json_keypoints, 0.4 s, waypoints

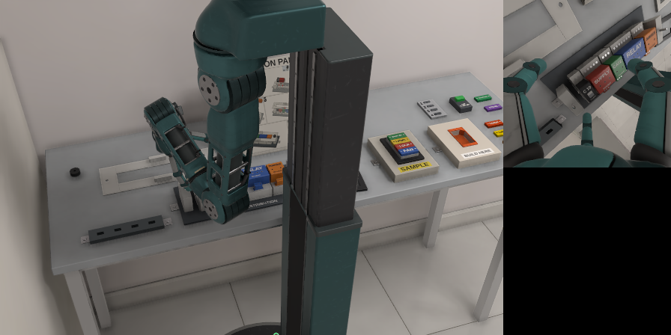R 119 -310 111, -47 1 -88, -43 87 24, 135, tips 0 -76 153, 65 38 153, -66 38 153. Base. Camera 316 968 1159, -21 -74 -64, -96 29 -2
{"arm": {"points": [175.5, -311.2, 217.2, 152.3, -377.6, 92.9, 85.3, -243.0, 130.0], "thumb": [0.0, -75.8, 152.7], "index": [65.5, 37.8, 153.0], "middle": [-65.6, 37.9, 152.8]}, "base": [0.0, 0.0, 0.000]}

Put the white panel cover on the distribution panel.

{"arm": {"points": [183.9, -443.5, 206.8, 204.6, -511.0, 82.6, 128.4, -376.2, 93.6], "thumb": [0.0, -75.6, 152.7], "index": [65.8, 37.9, 152.9], "middle": [-66.0, 38.0, 152.7]}, "base": [-0.1, 0.0, 0.000]}
